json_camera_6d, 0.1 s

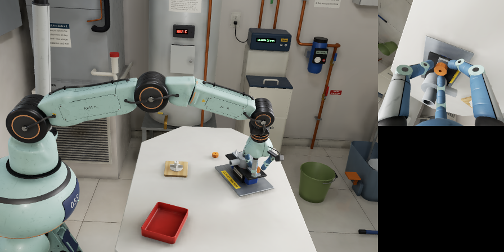R 242 150 1300, 6 76 65, -98 15 -9, 34, tips 0 -25 147, 21 12 146, -21 13 147. Base. Camera 807, 5 -89 -45
{"arm": {"position": [0.242, 0.150, 1.300], "rotation": [0.168, 0.633, -0.756, -0.984, 0.154, -0.090], "gripper": 0.034, "thumb": [0.000, -0.025, 0.147], "index": [0.021, 0.012, 0.146], "middle": [-0.021, 0.013, 0.147]}, "base": [0.000, 0.000, 0.000]}

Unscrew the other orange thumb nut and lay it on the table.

{"arm": {"position": [0.242, 0.150, 1.300], "rotation": [0.156, 0.634, -0.757, -0.986, 0.147, -0.080], "gripper": 0.033, "thumb": [0.000, -0.025, 0.147], "index": [0.022, 0.012, 0.146], "middle": [-0.021, 0.012, 0.147]}, "base": [0.000, 0.000, 0.000]}
